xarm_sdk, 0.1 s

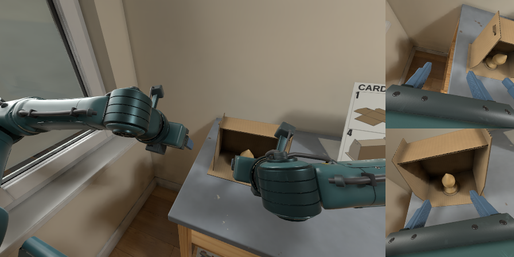R 438 -19 111, 79 9 -61, 10 -99 -1, 85. L 420 196 146, 68 0 -73, 0 -100 1, 78. Base. Camera 113 31 399, 80 30 -52, 35 -94 0
right.set_servo_cartesian([437.7, -18.5, 110.9, -179.1, -52.7, 5.1])
right.set_gripper_position(661)
left.set_servo_cartesian([420.0, 195.8, 145.6, 179.6, -42.7, 0.4])
left.set_gripper_position(603)
base.move(0.0, 0.0, 0.0)

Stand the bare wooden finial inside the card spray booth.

right.set_servo_cartesian([436.1, -18.1, 112.1, -179.2, -52.6, 5.1])
left.set_servo_cartesian([418.8, 196.0, 145.6, 179.8, -42.7, 0.3])
base.move(-0.1, -0.1, 0.0)
